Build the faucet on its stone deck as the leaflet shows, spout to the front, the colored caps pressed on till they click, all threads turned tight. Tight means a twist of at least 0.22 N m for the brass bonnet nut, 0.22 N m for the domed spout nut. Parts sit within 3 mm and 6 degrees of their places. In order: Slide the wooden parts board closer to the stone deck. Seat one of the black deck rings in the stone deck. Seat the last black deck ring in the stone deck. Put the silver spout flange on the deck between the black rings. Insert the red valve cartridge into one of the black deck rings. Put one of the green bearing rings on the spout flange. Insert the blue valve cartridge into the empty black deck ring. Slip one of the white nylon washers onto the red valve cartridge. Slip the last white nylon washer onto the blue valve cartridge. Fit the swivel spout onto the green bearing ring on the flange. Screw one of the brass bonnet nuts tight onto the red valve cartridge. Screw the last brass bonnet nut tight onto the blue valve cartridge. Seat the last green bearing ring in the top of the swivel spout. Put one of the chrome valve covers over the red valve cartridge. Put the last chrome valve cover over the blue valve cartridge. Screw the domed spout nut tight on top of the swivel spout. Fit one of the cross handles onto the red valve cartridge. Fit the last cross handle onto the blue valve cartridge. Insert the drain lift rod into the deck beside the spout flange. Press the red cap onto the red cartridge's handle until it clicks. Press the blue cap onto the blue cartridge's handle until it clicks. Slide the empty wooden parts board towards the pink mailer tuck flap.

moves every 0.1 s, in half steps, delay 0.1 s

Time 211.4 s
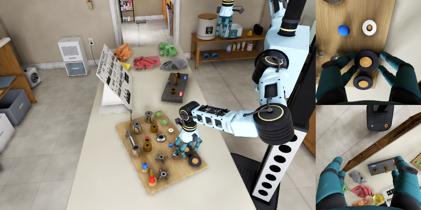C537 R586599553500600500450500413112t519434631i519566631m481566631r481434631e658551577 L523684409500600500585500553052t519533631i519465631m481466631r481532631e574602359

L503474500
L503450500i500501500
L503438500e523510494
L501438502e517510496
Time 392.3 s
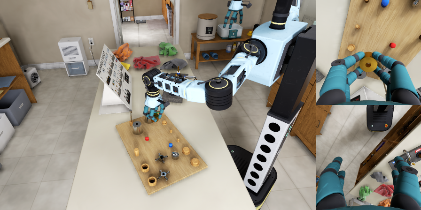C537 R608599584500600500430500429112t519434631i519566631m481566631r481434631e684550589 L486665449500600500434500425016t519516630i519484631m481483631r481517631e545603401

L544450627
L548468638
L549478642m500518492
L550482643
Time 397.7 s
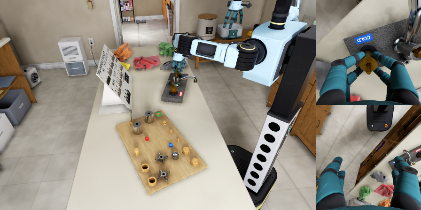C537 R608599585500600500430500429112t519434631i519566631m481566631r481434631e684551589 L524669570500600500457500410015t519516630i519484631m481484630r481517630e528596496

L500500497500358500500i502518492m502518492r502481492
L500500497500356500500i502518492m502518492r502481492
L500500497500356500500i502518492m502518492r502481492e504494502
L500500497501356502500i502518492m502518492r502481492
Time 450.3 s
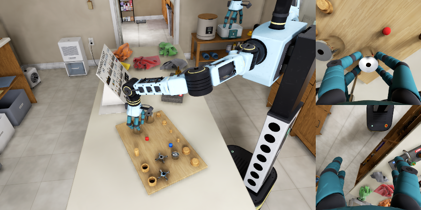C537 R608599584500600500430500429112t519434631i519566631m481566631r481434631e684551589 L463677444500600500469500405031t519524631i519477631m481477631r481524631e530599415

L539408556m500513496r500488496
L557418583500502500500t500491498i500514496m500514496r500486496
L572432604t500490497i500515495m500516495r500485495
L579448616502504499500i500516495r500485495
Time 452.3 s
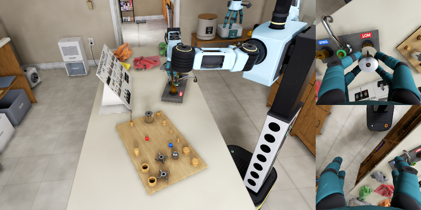C537 R608599585500600500430500429112t519434631i519566631m481566631r481434631e684551589 L513646521500600499463499407030t519523630i519477631m481477631r481523631e517589444

L504512499
hold
hold
L502498499
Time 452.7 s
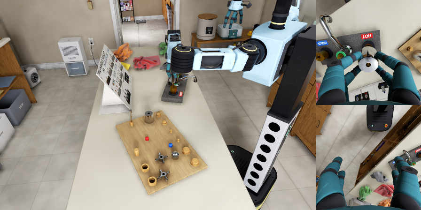C537 R608599584500600500430500429112t519434631i519566631m481566631r481434631e684551589 L513649521500600500462500407030t519523630i519477631m481477631r481523631e517590444

hold
hold
hold
L502498499
L500498497
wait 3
L502506499
L502514499
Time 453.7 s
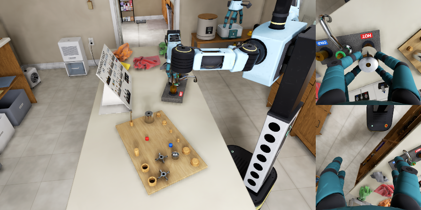C537 R608599584500600500430500429112t519434631i519566631m481566631r481434631e684551589 L513649520500600500462500407030t519523630i519477631m481477631r481523631e517590444

L502526499
L502532499
L502542499
L502548499
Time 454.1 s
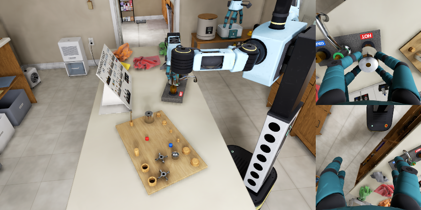C537 R608599584500600500430500429112t519434631i519566631m481566631r481434631e684551589 L513653521500600500462500407030t519523630i519477631m481477631r481523631e517592444

L502554499
L503556497
L502556499
L502556499e497514505
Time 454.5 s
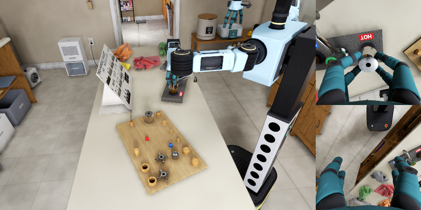C537 R608599584500600500430500429112t519434631i519566631m481566631r481434631e684551589 L512661520501600499462500407030t519523630i519477631m481477631r481523631e517594445

L502550499e498510507
L503540497t499493498i501512496m501512496r501489496
L503526497t500498499i500504499m500504499r500496499
Lt500501500i500499500m500499500r500501500
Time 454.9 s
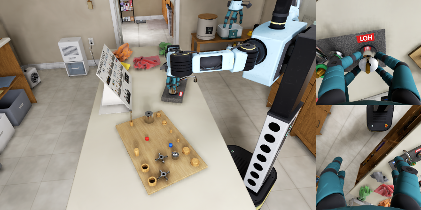C537 R608599584500600500430500429112t519434631i519566631m481566631r481434631e684551589 L512669520500600499462500407031t519523630i519477631m481477631r481523630e517596446

Lt500503500i500497500m500497500r500503500
Lt500503500i500496500m500496500r500504500
Lt500503500r500503500
Lt500501500
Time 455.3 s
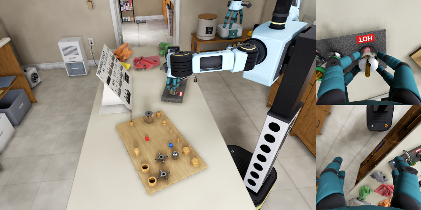C537 R608599584500600500430500429112t519434631i519566631m481566631r481434631e684551589 L513670520500600500462500407037t519527630i519474631m481473631r481527631e517597446

Lt500501500i500498500
L502496499m500499500r500501500
L502484499
L502466499t500501500
L503442500
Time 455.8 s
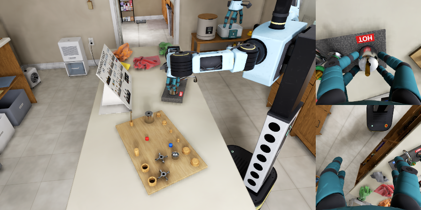C537 R608599584500600500430500429112t519434631i519566631m481566631r481434631e684551589 L513669520500600500462500407041t519528630i519471631m481472631r481528631e517597446

L503424500
L502422499
L502430499
L502454499
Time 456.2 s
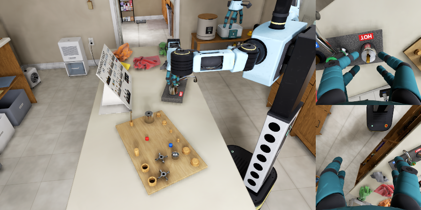C537 R608599584500600500430500429112t519434631i519566631m481566631r481434631e684551589 L513659520500600500462500407041t519529630i519471631m481472631r481528631e517594445

L502474499
hold
hold
hold
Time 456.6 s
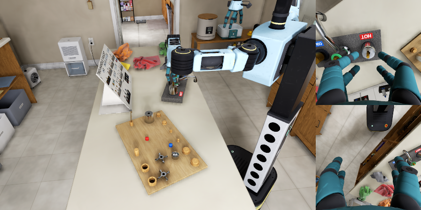C537 R608599584500600500430500429112t519434631i519566631m481566631r481434631e684551589 L513654520500600500462500407041t519529630i519471631m481472631r481528631e517593444

hold
L488500479t500501500i500499500m500498500r500502500
L473504455
L453506422501498502500
L439508400
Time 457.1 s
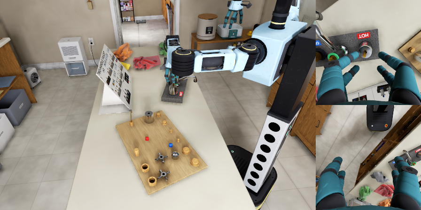C537 R608599585500600500430500429112t519434631i519566631m481566631r481434631e684551589 L510655517500600500462500407042t519529630i519471631m481470631r481530631e518593442

L429508385500496500500
L424508378
L423508377498496501500
L421510375498496501500
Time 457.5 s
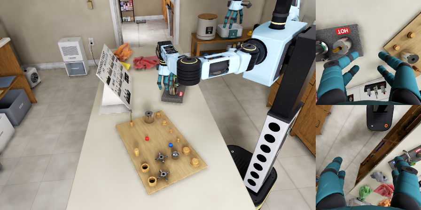C537 R608599584500600500430500429112t519434631i519566631m481566631r481434631e684551589 L499656499501600501464501407043t519529630i519471631m481470631r481530631e522595428

L423510374
L424510376498496501500
L427510379
L430514386498496501500
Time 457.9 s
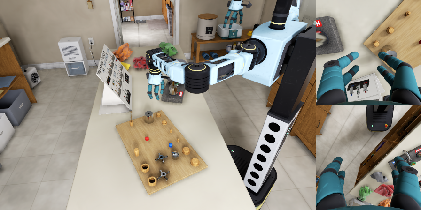C537 R608599584500600500430500429112t519434631i519566631m481566631r481434631e684551589 L486658480500600501466501406043t519529630i519471631m481470631r481530631e528596417

L445532410
L461548438
L479548466
L491536484
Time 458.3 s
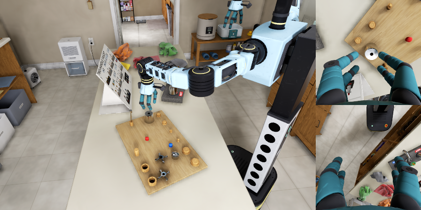C537 R608599584500600500430500429112t519434631i519566631m481566631r481434631e684551589 L478663466501600500467501406043t519529630i519471631m481470631r481530631e532597413

L499520496
L503510500
hold
hold
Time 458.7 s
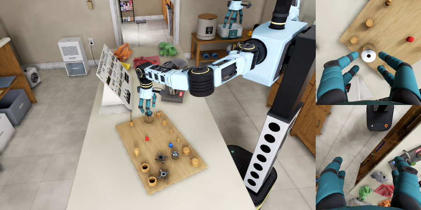C537 R608599584500600500430500429112t519434631i519566631m481566631r481434631e684551589 L477667465500600500467500406043t519529630i519471631m481470631r481530631e532598413

hold
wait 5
L504522499
L503544497
L503558497
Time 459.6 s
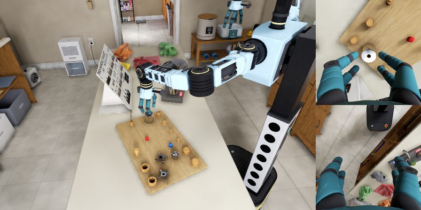C537 R608599584500600500430500429112t519434631i519566631m481566631r481434631e684551589 L477667465500600500467500406043t519529630i519471631m481470631r481530631e532598413

L502552499
L502534499
L503518500
hold
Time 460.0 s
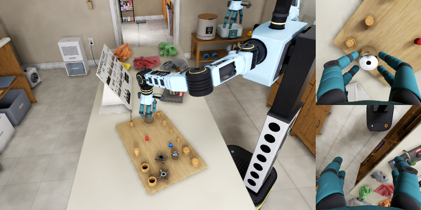C537 R608599584500600500430500429112t519434631i519566631m481566631r481434631e684551589 L477676464500600500467500406043t519529630i519471631m481470631r481530631e530599414

Lt500496500i500505500m500505500r500496500
hold
Lr500496500
Lt500496500i500505500m500505500r500496500
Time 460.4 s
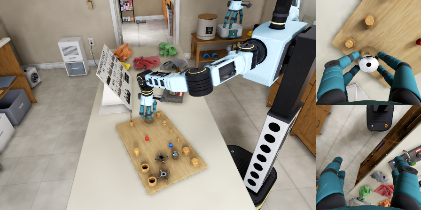C537 R608599584500600500430500429112t519434631i519566631m481566631r481434631e684551589 L477677464500600500467500406037t519527630i519473631m481473631r481528631e530599415

Lt500501500m500505500r500496500
Li500499500r500496500
Lt500499500i500503499m500502499r500498500
Lt500494499i500509498m500508498r500492498
Lt500491499i500513497m500511497r500488497
Lm500511497
Li500511497m500511497
hold
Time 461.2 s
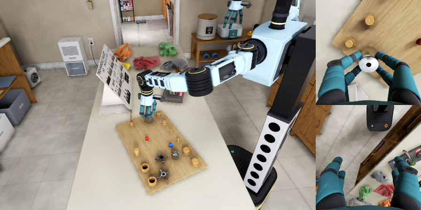C537 R608599584500600500430500429112t519434631i519566631m481566631r481434631e684551589 L477677465500600500467500406031t519525631i519477631m481477631r481524631e530599415

hold
L504470502
L505442506
L514410522
L523396543
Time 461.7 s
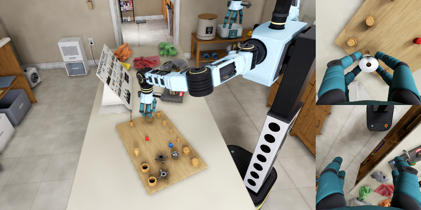C537 R608599584500600500430500429112t519434631i519566631m481566631r481434631e684551589 L477672465500600500467500406031t519524631i519477631m481477631r481524631e531598414

L537404576t500492497i500513496m500513496r500487496
L551422604t500491497i500515495m500515495r500485495
L559444623t499490497i500516495m500516495
L562460633500502500500
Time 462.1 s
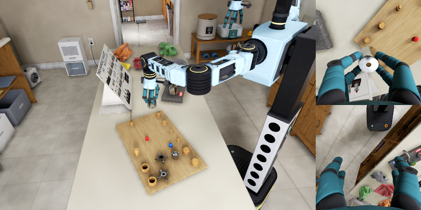C537 R608599584500600500430500429112t519434631i519566631m481566631r481434631e684551589 L481659474500600500467500406031t519524630i519477631m481477631r481523631e530597415

Re500500500 L565468636e455490577
L566472638
L566472638
L567472639
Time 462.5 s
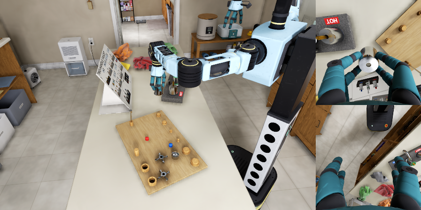C537 R608599584500600500430500429112t519434631i519566631m481566631r481434631e684551589 L492653499499600499467499406031t519524630i519477631m481477631r481523630e523596426

L567472639502502499500
L567472639
L566472638e482486625
L566472638e492482627
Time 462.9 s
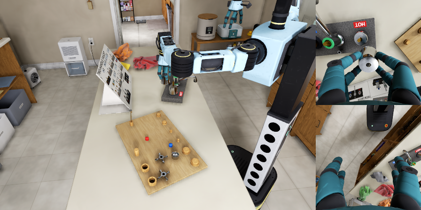C537 R608599584500600500430500429112t519434631i519566631m481566631r481434631e684551589 L500650518500600499466499406031t519524630i519477631m481477631r481523630e517595443

L566472638e501482629
L566474638e512484636
L566474638501502502500
L565474636
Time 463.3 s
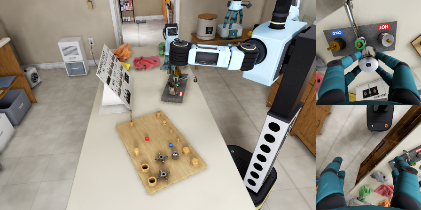C537 R608599584500600500430500429112t519434631i519566631m481566631r481434631e684550589 L512645543500600499466499406031t519524630i519477631m481477631r481523630e516592464

L562474633
L559482623
L547506596
L534530568
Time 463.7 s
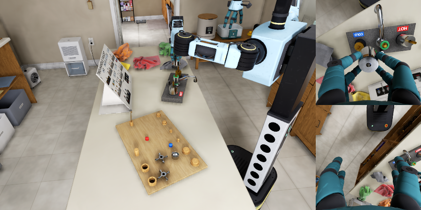C537 R608599585500600500430500429112t519434631i519566631m481566631r481434631e684551589 L521642564500600499465499406031t519524630i519477631m481477631r481523630e523590485

L518538537
L507532515
L500520503
L497510497
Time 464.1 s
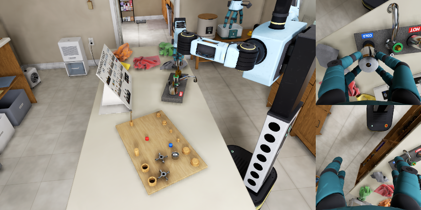C537 R608599585500600500430500429112t519434631i519566631m481566631r481434631e684551589 L524647571500600499465499406031t519524630i519477631m481477631r481523630e527593494

hold
L500502497
hold
hold
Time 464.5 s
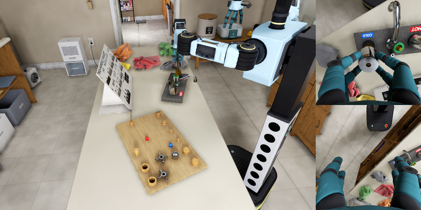C537 R608599585500600500430500429112t519434631i519566631m481566631r481434631e684551589 L524648571500600500465500406031t519524630i519477631m481477631r481523630e527594494

hold
hold
hold
L500498494
L499498493
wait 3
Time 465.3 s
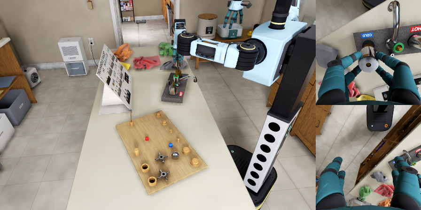C537 R608599585500600500430500429112t519434631i519566631m481566631r481434631e684551589 L524649570500600500465500406031t519524630i519477631m481477631r481523630e527594494

hold
L503506497e502498499
L502514496e501500502
L502524496
L502532496
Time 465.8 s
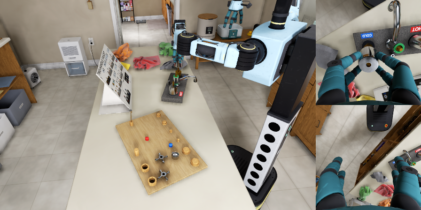C537 R608599585500600500430500429112t519434631i519566631m481566631r481434631e684551589 L524650570500600500465500406031t519524630i519477631m481477631r481523630e527594493

L500540497
L500550497
L500554497
L502556499
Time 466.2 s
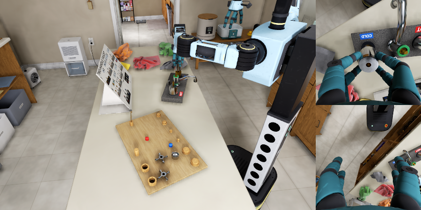C537 R608599585500600500430500429112t519434631i519566631m481566631r481434631e684551589 L524657570500600500465500406031t519524630i519477631m481477631r481523630e527596494

L503556497
L502556496
L502550496
L500540497t500493498i500512496m500512496r500489497
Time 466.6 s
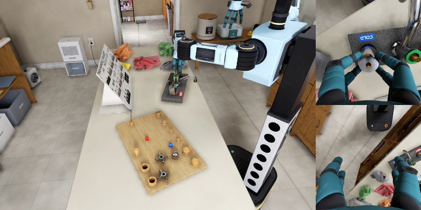C537 R608599585500600500430500429112t519434631i519566631m481566631r481434631e684551589 L524666570500600500465500406031t519524630i519477631m481477631r481523630e527601494

L500526497t500498499i500504499m500504499r500496499
Lt500501500i500499500m500499500r500501500
Lt500503500i500497500m500497500r500503500
Lt500503500i500497500m500497500r500503500
